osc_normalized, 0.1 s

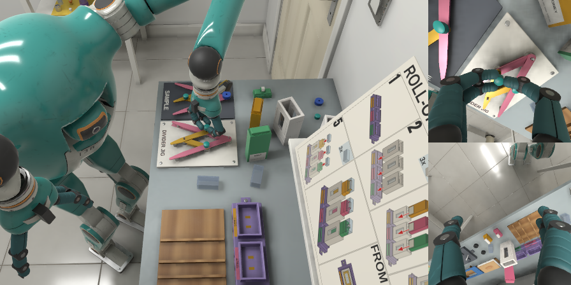R 340 -278 210, 0 0 -100, 0 100 0, 126, tips 0 -75 146, 12 74 147, -12 74 147. L 390 163 39, 0 0 -100, 93 -36 0, 6, tips 0 14 129, 12 -10 130, -12 -10 131. Base. Camera 707 -352 823, -29 50 -81, 87 49 -1

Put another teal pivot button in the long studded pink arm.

[0.000, 0.000, 0.000, 0.000, 0.000, 0.000, -1.00, 0.000, 0.000, 0.000, 0.000, 0.000, 0.000, 0.000, 0.000, 0.000, -0.006, 0.008, -0.007, 0.005, 0.019, 0.000, 1.00, 0.000, 0.000, 0.000, 0.000, 0.000, 0.000, 0.000, 0.000, 0.000, 0.000, 0.000, 0.000]
